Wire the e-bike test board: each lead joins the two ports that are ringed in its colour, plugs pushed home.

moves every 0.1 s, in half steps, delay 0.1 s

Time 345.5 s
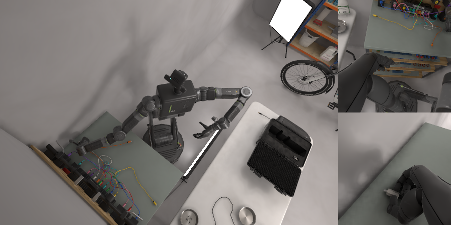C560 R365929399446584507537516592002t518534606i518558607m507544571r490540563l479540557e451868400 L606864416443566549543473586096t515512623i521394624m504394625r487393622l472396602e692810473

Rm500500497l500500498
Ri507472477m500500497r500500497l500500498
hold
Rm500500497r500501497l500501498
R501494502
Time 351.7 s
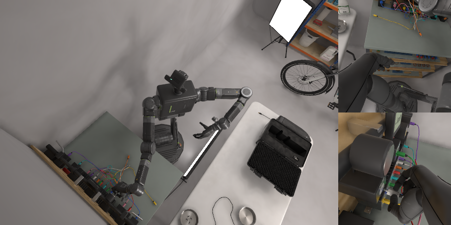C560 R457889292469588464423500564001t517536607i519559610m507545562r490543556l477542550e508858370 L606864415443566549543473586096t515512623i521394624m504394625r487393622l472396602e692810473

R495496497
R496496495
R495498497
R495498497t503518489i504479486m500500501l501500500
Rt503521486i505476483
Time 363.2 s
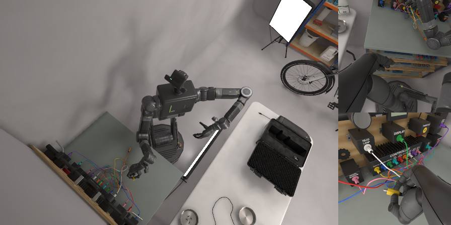C560 R483889322498584447400501505000t517537605i518559608m507545563r490542556l478541551e495897407 L606864416443566549543473586096t515512623i521394624m504394625r487393622l472396602e692810473

R411484553501538502500e507504505
R407488554501536502500
R404492551501532502500e492502507
R400496549500530500500e495502507
R400498547500528500500e490500504
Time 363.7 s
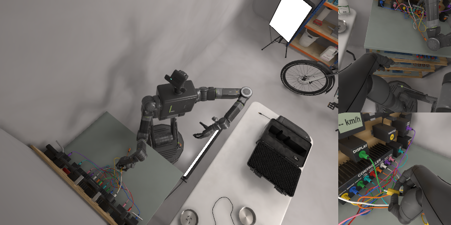C560 R459886335481585450407500536000t517537605i518559608m507545563r490542556l478541551e495898409 L606864416443566549543473586096t515512623i521394624m504394625r487393622l472396602e692810473

R399498542501526502500e493498498
R398498538501522502500e491494492
R397498534500520500500e497492484
R394498528500518500500e496486477
R395500522500514500500e491484474
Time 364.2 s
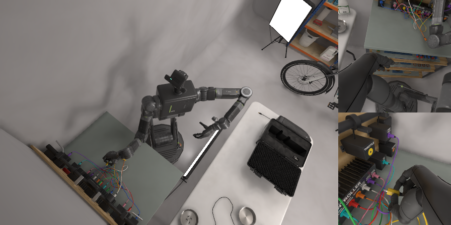C560 R432886346472585455416501554000t517537605i518559608m507545563r490542556l478541551e493897408 L606864416443566549543473586096t515512623i521394624m504394625r487393622l472396602e692810473

R393502514501512502500
R393504505500510503500
R404504493
R415504484498504501500
R434504475500502500500
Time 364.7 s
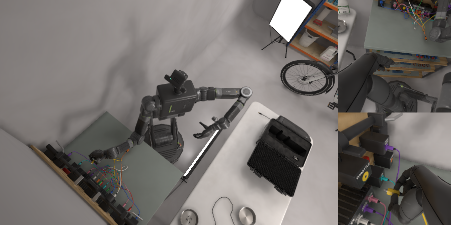C560 R406887347468585458420500561000t517537605i518559608m507545563r490542556l478541551e485892402 L606864416443566549543473586096t515512623i521394624m504394625r487393622l472396602e692810473

R452502472
R469500474
R480500480
R491498489
R497498497
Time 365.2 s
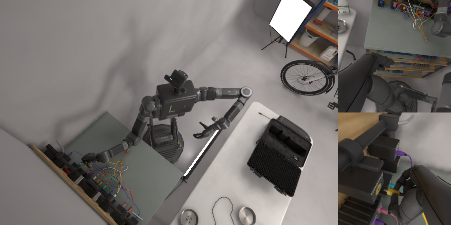C560 R396888341468585458421500561000t517537605i518559608m507545563r490542556l478541551e478886398 L606864416443566549543473586096t515512623i521394624m504394625r487393622l472396602e692810473

hold
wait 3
R504498499
hold
hold
hold
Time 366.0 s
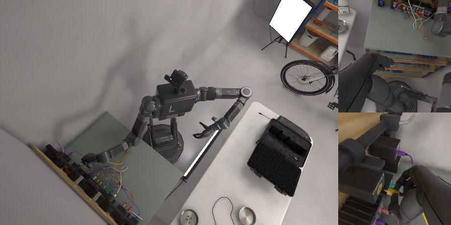C560 R396888341468585458421500561000t517537605i518559608m507545563r490542556l478541551e478886397 L606864416443566549543473586096t515512623i521394624m504394625r487393622l472396602e692810473

R500498497506510495500
R499498493511520491500
R498496491510518494500
R498498491
R496498495
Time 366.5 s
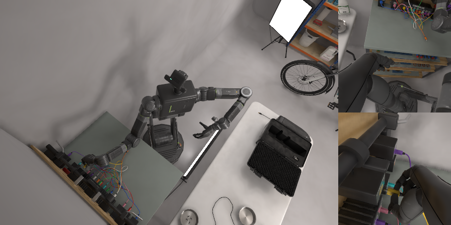C560 R396888340467588466427499569000t517537605i518559608m507545563r490542556l478541551e477881393 L606864416443566549543473586096t515512623i521394624m504394625r487393622l472396602e692810473

R496498495
R496496495
R496498495
R496496495
R496496495
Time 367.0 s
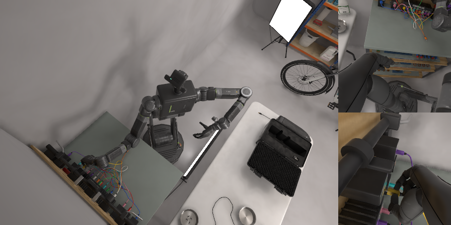C560 R395889339467589467428499569000t517537605i518559608m507545563r490542556l478541551e476880391 L606864416443566549543473586096t515512623i521394624m504394625r487393622l472396602e692810473

hold
hold
R498496494495500504500
R498496491492502507500
R495494488492502507500
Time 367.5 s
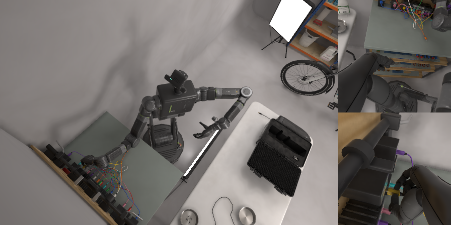C560 R395888338466588466428499569000t516537605i518560608m507545563r490542556l478541551e476880391 L606864416443566549543473586096t515512623i521394624m504394625r487393622l472396602e692810473

R494492484495502504500
R491490481498502504500
R492490478t507526480i508469473r500501500l500501500
R492492478498500501500
R491492481t508526479i508467473
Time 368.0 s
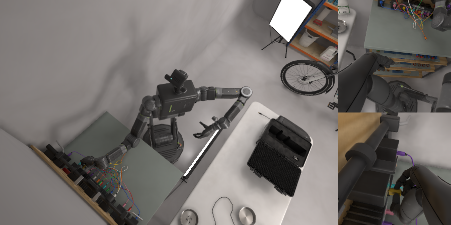C560 R394888337463586465430499571000t514539604i518562609m507545563r490542556l478542551e476879391 L606864416443566548543474586096t515512623i521394624m504394625r487393622l472396602e692810473

R491492481
R490492479
R491492481
hold
hold
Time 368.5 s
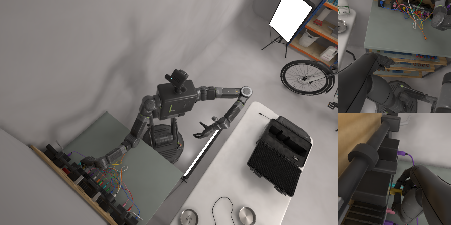C560 R394887336463586465430500572000t512541603i517563609m507545563r490543556l478542551e476878390 L606864416443566548543474586096t515512623i521394624m504394625r487393622l472396602e692810473

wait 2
R491496484
R491498484
R491500484
hold
R490500482
R490500482
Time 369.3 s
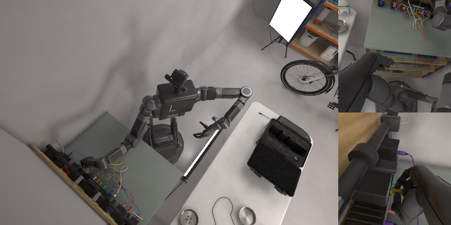C560 R394888336463586465430500572000t513541603i517564609m507545563r490543556l478542551e476878390 L606864416443566548543474586096t515512623i521394624m504394625r487393622l472396602e692810473

hold
R493498485
hold
hold
hold
R493498485
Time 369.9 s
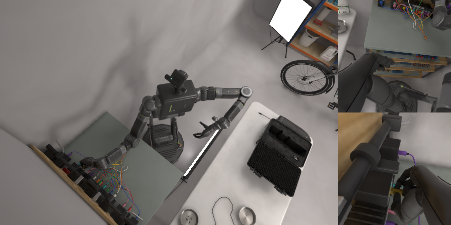C560 R393888335463586464430500571000t513541603i517563609m507545563r490543556l478542551e476878390 L606864416443566548543474586096t515512623i521394624m504394625r487393622l472396602e692810473

R491500484
hold
R491500484
hold
hold
R496498493t508521485i508467476l500499500
